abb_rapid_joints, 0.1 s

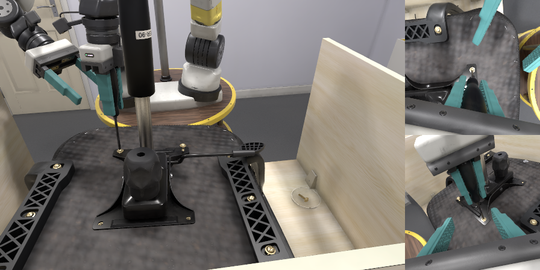R joints -14 -11 -45 137 51 55 -121, 434 -174 369, 47 68 -57, 82 -57 0, 74. L joints -24 20 16 99 -13 63 -66, 493 -114 352, 6 -6 -100, -93 35 -8, 27. Camera 1071 21 645, -82 10 -56, 13 99 -2
T_ROB_R: MoveAbsJ [-14.5,-10.7,-45.2,136.8,51.2,55.2,-120.9], vmax, fine, tool0;
T_ROB_R: g_MoveTo 74.2;
T_ROB_L: MoveAbsJ [-24.2,19.9,15.6,99.3,-13.3,62.8,-65.5], vmax, fine, tool0;
T_ROB_L: g_MoveTo 27.3;

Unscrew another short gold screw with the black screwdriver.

T_ROB_R: MoveAbsJ [-14.5,-10.6,-45.2,136.8,51.3,55.2,-120.9], vmax, fine, tool0;
T_ROB_L: MoveAbsJ [-25.9,20.1,13.4,99.1,-12.4,62.7,-54.3], vmax, fine, tool0;
T_ROB_L: g_MoveTo 0.0;
